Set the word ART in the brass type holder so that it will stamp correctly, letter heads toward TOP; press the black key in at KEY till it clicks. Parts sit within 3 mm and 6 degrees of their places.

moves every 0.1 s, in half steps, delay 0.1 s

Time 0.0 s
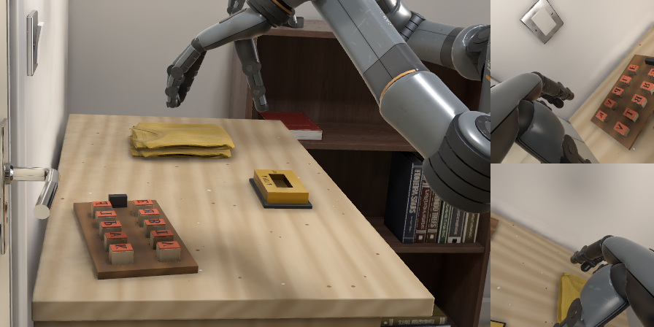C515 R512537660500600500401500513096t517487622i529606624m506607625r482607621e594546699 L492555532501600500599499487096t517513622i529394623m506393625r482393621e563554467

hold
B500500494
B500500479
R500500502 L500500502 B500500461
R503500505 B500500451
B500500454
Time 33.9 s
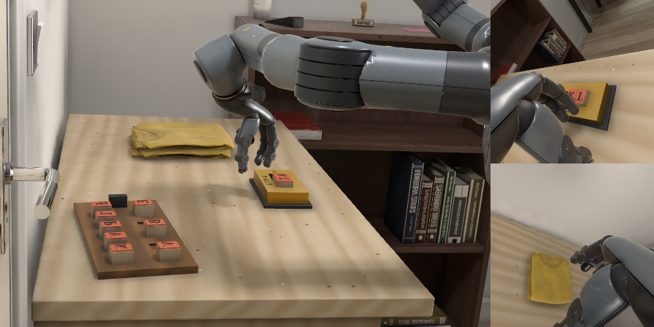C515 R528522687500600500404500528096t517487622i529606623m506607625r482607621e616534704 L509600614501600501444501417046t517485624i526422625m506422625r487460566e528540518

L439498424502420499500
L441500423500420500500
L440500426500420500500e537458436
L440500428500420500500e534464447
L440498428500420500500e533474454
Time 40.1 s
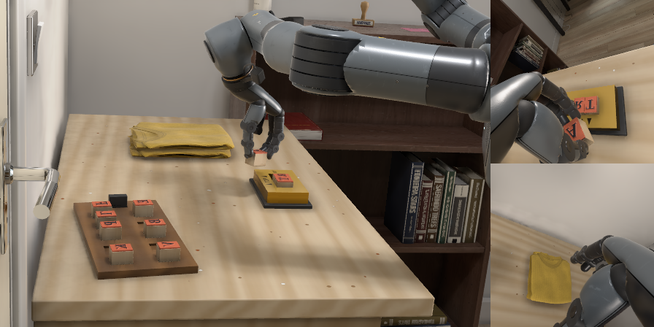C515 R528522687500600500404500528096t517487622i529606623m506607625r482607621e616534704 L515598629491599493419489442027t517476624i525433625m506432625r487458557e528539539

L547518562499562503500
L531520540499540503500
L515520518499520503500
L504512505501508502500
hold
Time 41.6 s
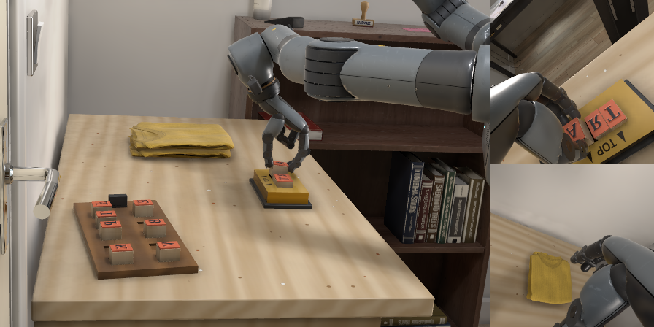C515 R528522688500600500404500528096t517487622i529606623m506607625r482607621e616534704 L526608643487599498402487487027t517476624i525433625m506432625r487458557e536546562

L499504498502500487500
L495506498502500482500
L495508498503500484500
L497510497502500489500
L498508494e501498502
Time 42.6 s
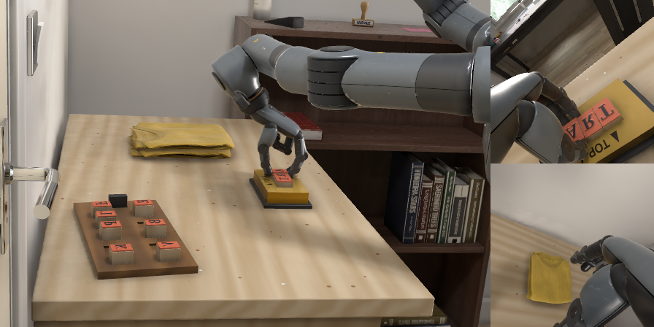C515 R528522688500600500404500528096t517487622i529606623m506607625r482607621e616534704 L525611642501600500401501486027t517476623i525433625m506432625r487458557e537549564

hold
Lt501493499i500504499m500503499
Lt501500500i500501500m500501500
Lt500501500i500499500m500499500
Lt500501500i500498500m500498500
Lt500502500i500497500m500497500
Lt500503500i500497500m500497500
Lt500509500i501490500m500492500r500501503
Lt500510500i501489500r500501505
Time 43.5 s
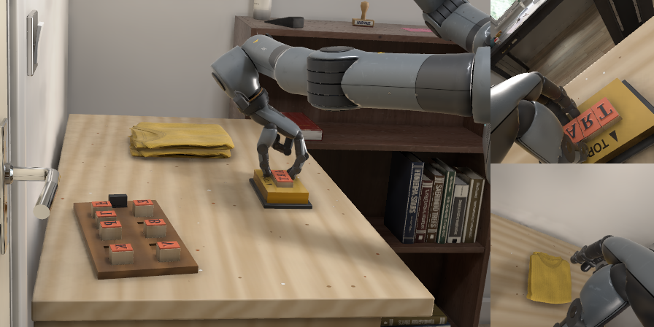C515 R528522688500600500404500528096t517487622i529606623m506607625r482607621e616534704 L525611641501600500401501486033t516479624i526430625m506429625r487458557e537550564

Li501490499r500501505
Lt501505500r500501506
L500488500i500501500
L499466498t501501500i500503501r500500503
L487452492500480500500t500499500i500500501r500500502
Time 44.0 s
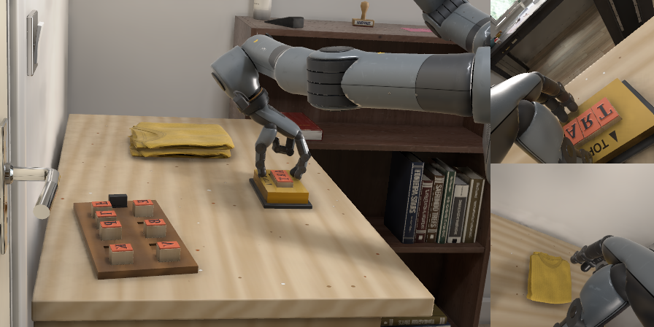C515 R528522688500600500404500528096t517487622i529606623m506607625r482607621e616534704 L525611641501600500401501486053t517489624i527418624m506422625r487460565e537549564

L465452479500448500500t500492500i500501500m500502500r500500501
L444464467500426500500t500497500i500502500m500500499e461474403
L433478460502418499500t500497500m500501500
L428490460502418499500i500502500m500499500
L428496460502418499500
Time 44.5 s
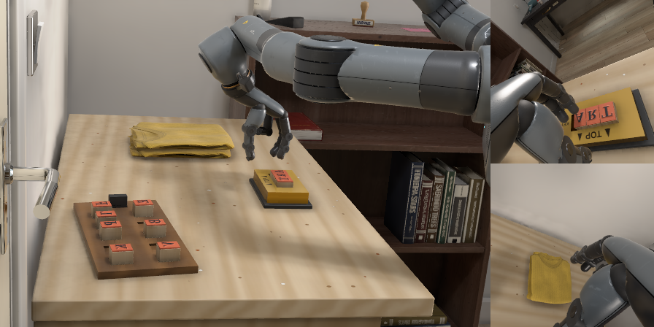C515 R528522687500600500404500528096t517487622i529606623m506607625r482607621e616534704 L515600635500600500419500442047t517485624i526421625m506423624r487460567e529543545

L428500460502418499500e495476413
L430500457500418500500
L430500459500418500500
L428498460502418499500
L428498460501420502500e509454461
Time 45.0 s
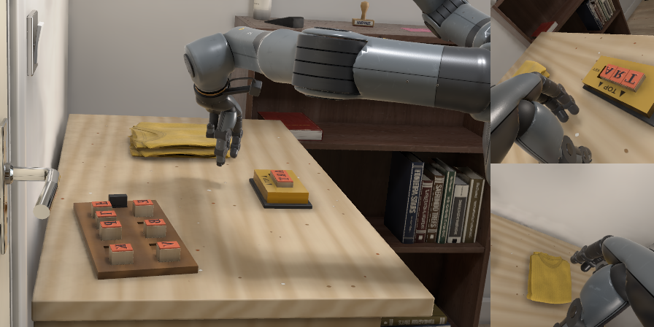C515 R528522687500600500404500528096t517487622i529606623m506607625r482607621e616534704 L497600626500600500475500403046t517485624i526422625m506422625r487460567e528537523

L429500462501418502500e511446477
L429500462501418502500
L429500462500418500500
L428500460500418500500
L426500460499418503500
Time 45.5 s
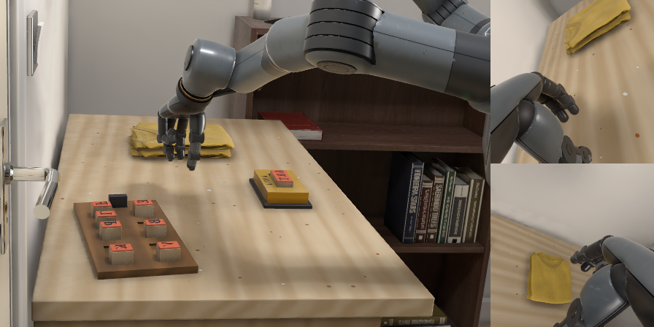C515 R528522688500600500404500528096t517487622i529606623m506607625r482607621e616534704 L476600614500600500555500416046t517485624i526422625m506422625r487460567e530527517

L426502460499418503500
L426506460498416501500e494508536
L432512463498420501500e493508547
L441516470499430503500
L456520477499446503500
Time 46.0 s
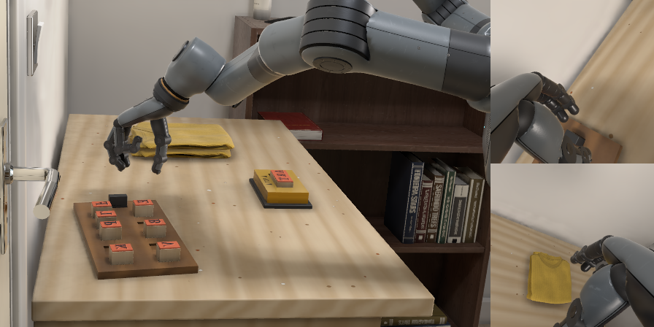C515 R528522687500600500404500528096t517487622i529606623m506607625r482607621e616534704 L457602604501600500597499477046t517485624i526422625m506422625r487460567e529528524

L476522485498468501500
L489516493498486501500
L497508497
L500500500498498501500
hold
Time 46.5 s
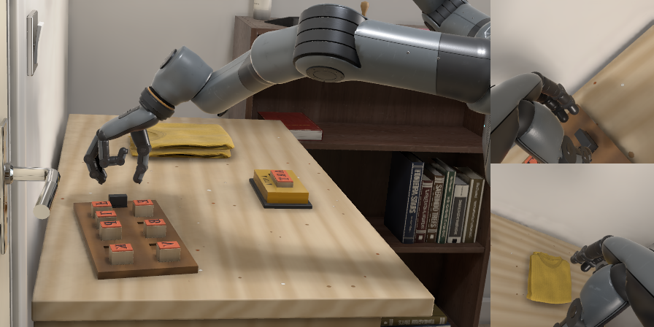C515 R528522688500600500404500528096t517487622i529606623m506607625r482607621e616534704 L450606600500600500600500504046t517485624i526422625m506422625r487460567e528532530

hold
L499514498
L499526498
L499534498500502500500
L499532498
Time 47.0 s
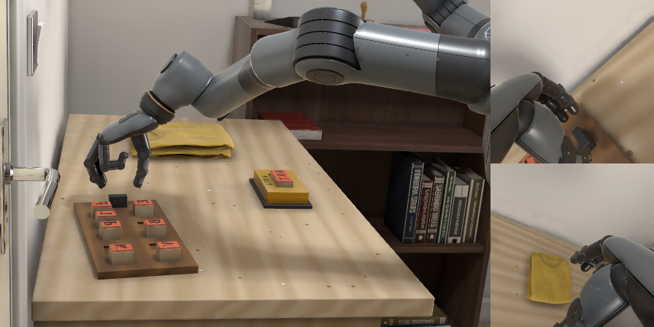C515 R528522688500600500404500528096t517487622i529606623m506607625r482607621e616534704 L450609600500600499600500504046t517485624i526422625m506422625r487460567e528534531

L500526500
L500516500
hold
L500500500
hold
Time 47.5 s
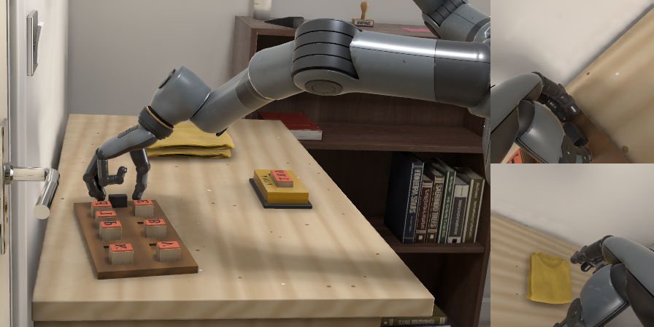C515 R528522688500600500404500528096t517487622i529606623m506607625r482607621e616534704 L450614600500600499600500503046t517485624i526422625m506422625r487460567e528537531

hold
L500500500t500495500i499506500m500506500
Lt500489500i499512500m500511500
Lt500488500i499512500m500512500
Lt500490500i499507500m500505500
Lt500501500
Lt500497499i500502499m500503499r500500499
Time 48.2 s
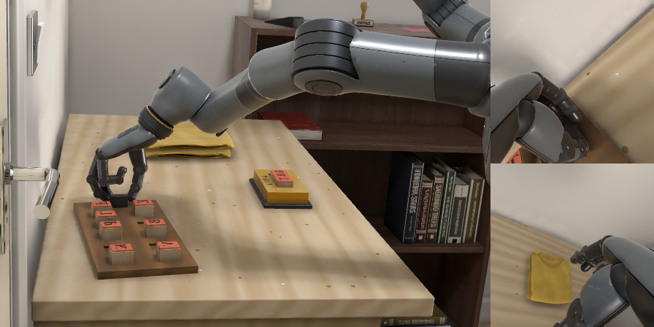C515 R528522688500600500404500528096t517487622i529606623m506607625r482607621e616534704 L450614600500600499600500503026t517475624i525435625m506431625r487460567e528537531

Lt500492497i500504498m500506497r500500497
Lt501488497i500505498m500507497
L500486500r500500497
L502464499t500490498i500503500m500509498r500500497e501476497
L513440508501500502500m500510497r500500497e504462492
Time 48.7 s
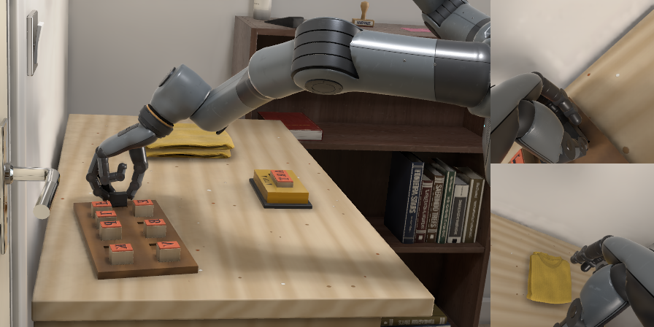C515 R528522688500600500404500528096t517487622i529606623m506607625r482607621e616534704 L450612600500600499600500503021t518473623i525440623m506431625r487460563e528537531

L533424520501502502500i500502500r500500497e507450489
L555432536499504503500t500490498i500502500m500511497r500500497
L576460552497506503500
L590486562498506505500r500499498
L594496567499504504500
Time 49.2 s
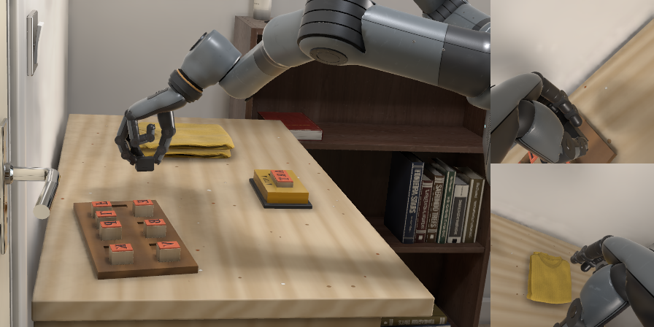C515 R528522687500600500404500528096t517487622i529606623m506607625r482607621e616534704 L463598609497600499600503500020t518473623i524443623m506431625r487460559e529526529

L593500565499504503500e505486532
L595500564499506503500t499489497m500511496r500499499e507482538
L597500563499506503500
L595500564499506504500
L595500564499506504500
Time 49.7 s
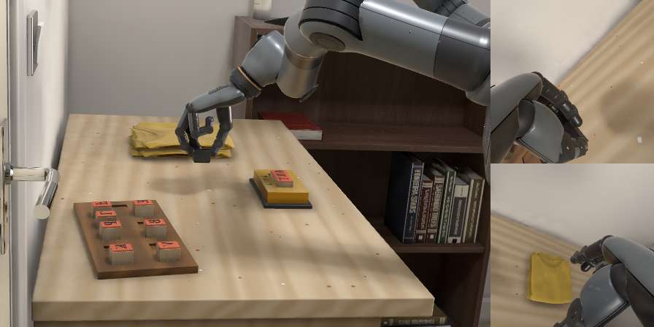C515 R528522688500600500404500528096t517487622i529606623m506607625r482607621e616534704 L486598624493600498600507496019t517473623i524443623m506431625r487458557e531522537

L592500563499506503500e514494557
L592502563499504503500e518494564
L594504562499504504500e520502567
L589510560499506504500e521508565
L578518551499506503500e521512560
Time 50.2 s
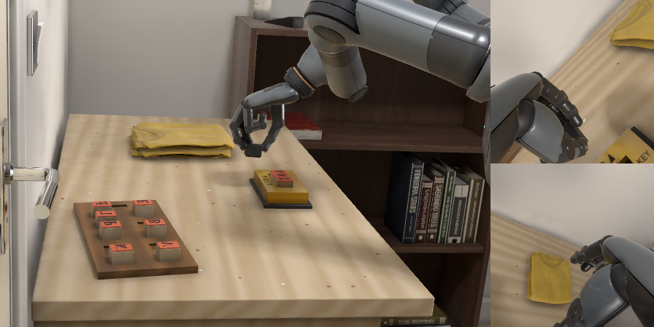C515 R528522688500600500404500528096t517487622i529606623m506607625r482607621e616534704 L512598641489599498599511492019t517473623i524443623m506431625r487458557e535522553

L555522536
L531524521500502500500
L512518509
L503508501
hold
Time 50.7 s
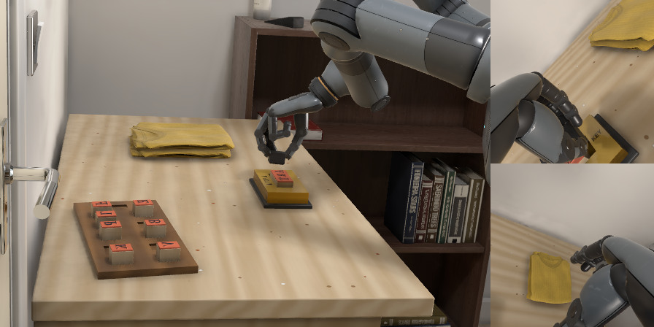C515 R528522688500600500404500528096t517487622i529606623m506607625r482607621e616534704 L524603650487599498599512489019t517473623i524443623m506431625r487458557e538525563

hold
hold
L501504497499502503500
L502508495498504505500
L502512495498504505500
L503514497
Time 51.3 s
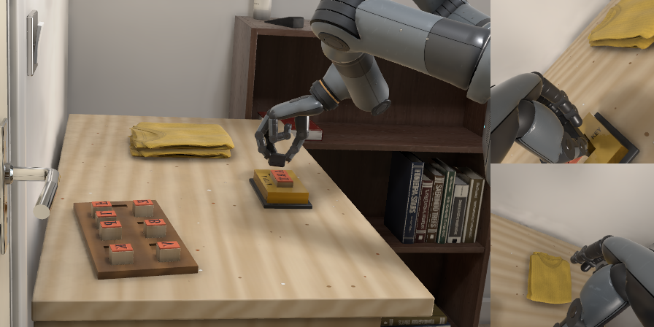C515 R528522688500600500404500528096t517487622i529606623m506607625r482607621e616534704 L525605649485599497598514487019t517473623i524443623m506431625r487458557e538525563

L503514497498502501500
L501514496
L501514496
L501514497
L502510499501500497500
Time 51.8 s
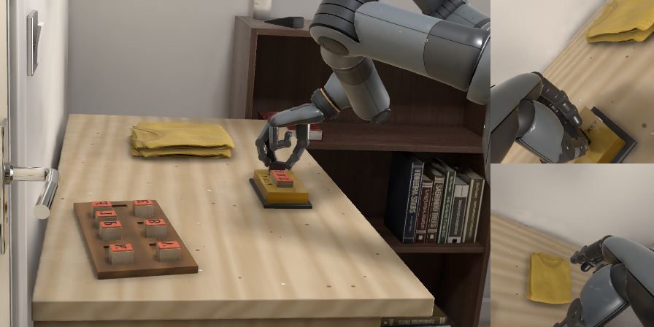C515 R528522688500600500404500528096t517487622i529606623m506607625r482607621e616534704 L525609648484599496598515485019t517473623i524443623m506431625r487458557e538527564

L502506499502500495500
L499504498502500489500
L495504498502500482500
L493506498502500482500
L496508499502500489500
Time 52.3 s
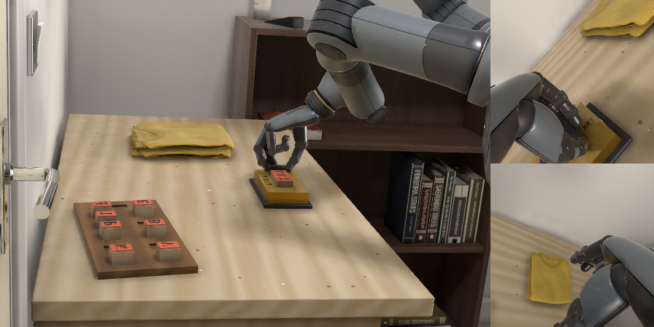C515 R528522688500600500404500528096t517487622i529606623m506607625r482607621e616534704 L525610648492600498599507485019t517473623i524443623m506431625r487458557e537529562

L497506499500500494500e500498500
L500504500
Lt500490498m500512495r500499499
hold
hold
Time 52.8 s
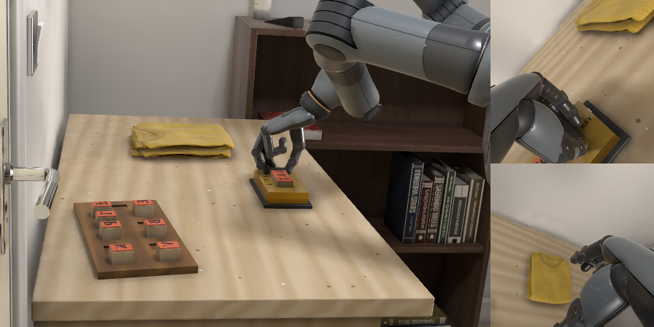C515 R528522688500600500404500528096t517487622i529606623m506607625r482607621e616534704 L525611648498600498599501485019t517473623i524443623m506431625r486457556e536529561

Lt500495499m500506498
Lt500499500m500500501r500501501
Lt500501500i500499500m500499500
Li500498500m500498500
Lt500502499i500497500m500498499
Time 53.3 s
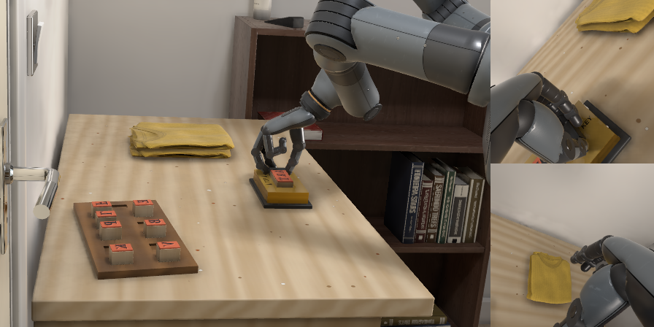C515 R528522688500600500404500528096t517487622i529606623m506607625r482607621e616534704 L525611648498600498599501485021t518474624i524443623m506430626r487458557e536529561

Lt500503500i500496500m500498500
Lt499508500i501488501m500495499r500501503
Lt499509500i501488501m500496499r500501505
Lt499509500i501490501m500499499r500502506
Lt500506500m500501500r500501506
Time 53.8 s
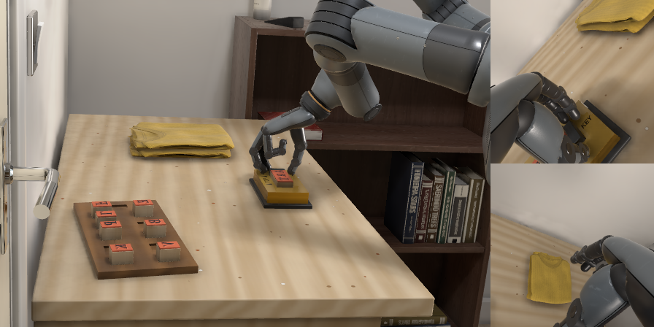C515 R528522688500600500404500528096t517487622i529606623m506607625r482607621e616534704 L525612648498600498599501485036t517480623i526431624m506425625r487459560e536529561

L500494500
L500482500t500502501i500499500r500500503
L493474498500498500500t500497501
L485472499t500495500
L475480500502496499500
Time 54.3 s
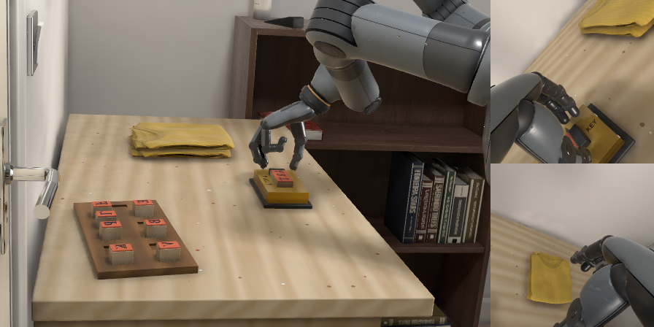C515 R528522688500600500404500528096t517487622i529606623m506607625r482607621e616534704 L524609648498600498599501486043t517485624i526427624m506425625r487460566e536528560

L466494499
L470508498501496497500
L483516500
L496518501
L500516500
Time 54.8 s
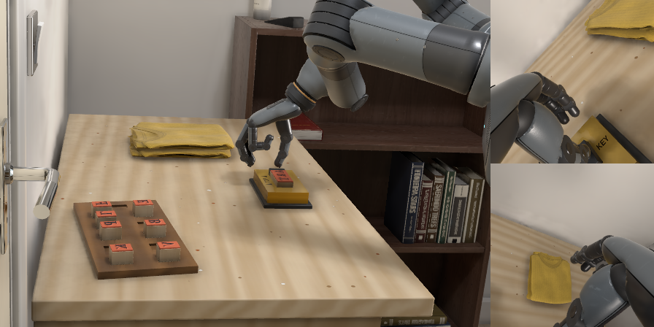C515 R528522687500600500404500528096t517487622i529606623m506607625r482607621e616534704 L517608648500600499599500489039t517481623i526426624m506425625r487460566e535529559

L499516498
L499520498
L499524498t500499501
L499526498
hold
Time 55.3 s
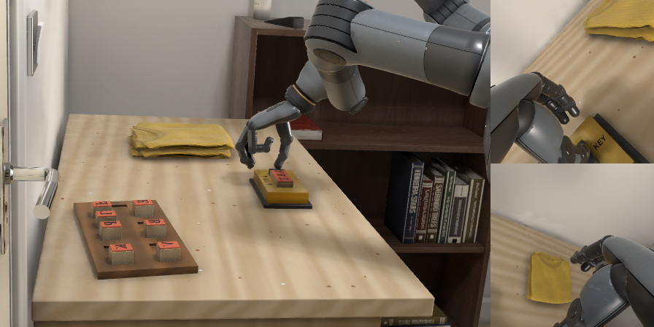C515 R529521687499600500404499528096t517487622i529606623m506607625r482607621e616534704 L518609648500600500599500489038t516481623i526426624m506425625r487460566e535530559

hold
hold
L499508496t501507501i501494500m500494500e503492503
L501486496t501514500i501488500m500489500
L505454496t501522500i501485500m500486500
L514422491t500514499m500490500
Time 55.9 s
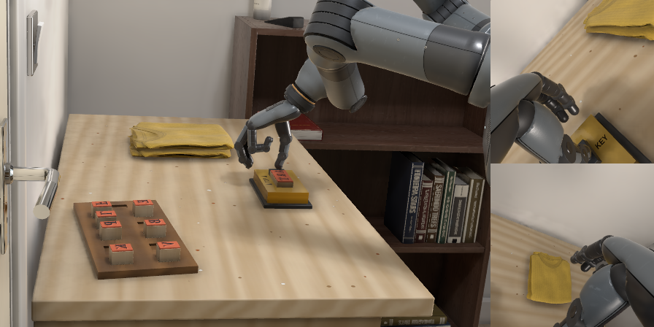C515 R528522687499600500404500528096t517487622i529606623m506607625r482607621e616534704 L517609648501600499599499489043t517482624i526423625m506422625r487460566e535529559

L532418478t500505500e502450476
L546430469t499498500e503450471
L554444466e502460470
L554454466e503466471
L541468471e503474480
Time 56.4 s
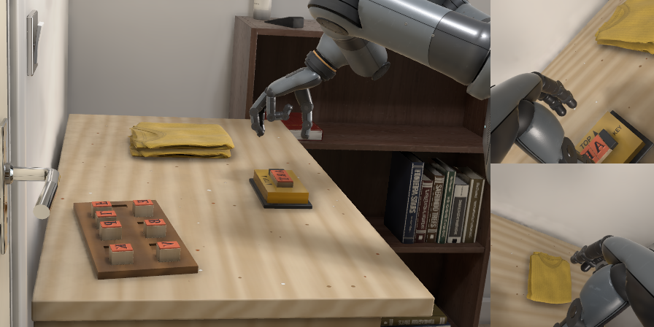C515 R528522687499600500404500528096t517487622i529606623m506607625r482607621e616534704 L526590642500600500599500489070t517497624i527410625m506410625r487460566e536517552

L527480480
L514492491
hold
hold
L500500500500500500500
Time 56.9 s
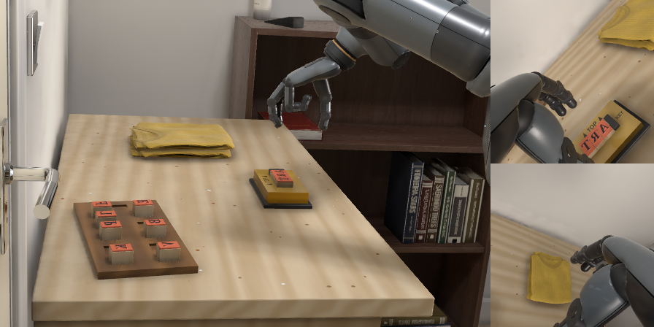C515 R528522687500600500404500528096t517487622i529606623m506607625r482607621e616534704 L533585638500600499599500489070t517497624i527410625m506410625r487460566e536513548

hold
hold
hold
hold
hold
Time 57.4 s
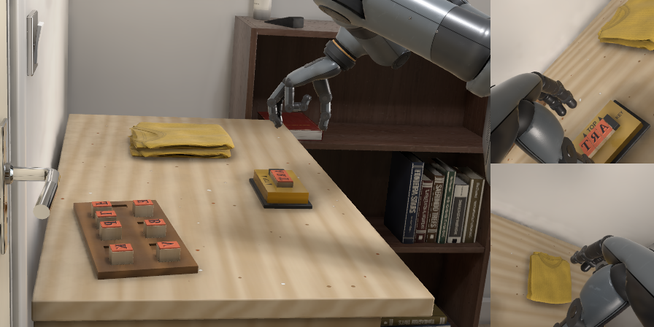C515 R528522687500600500404500528096t517487622i529606623m506607625r482607621e616534704 L533585638500600499599500489070t517497624i527410625m506410625r487460566e536513548

hold
hold
hold
hold
hold
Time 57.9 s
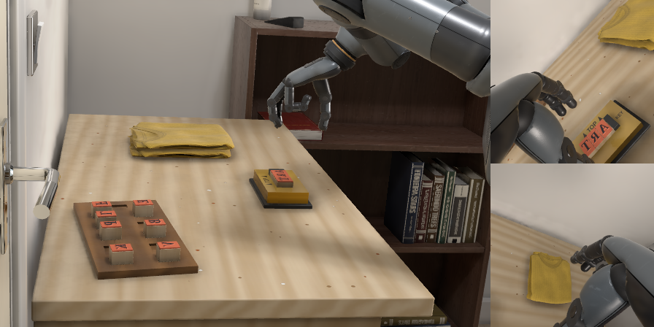C515 R528522688500600500404500528096t517487622i529606623m506607625r482607621e616534704 L533585638500600499599500489070t517497624i527410625m506410625r487460566e536513548

done
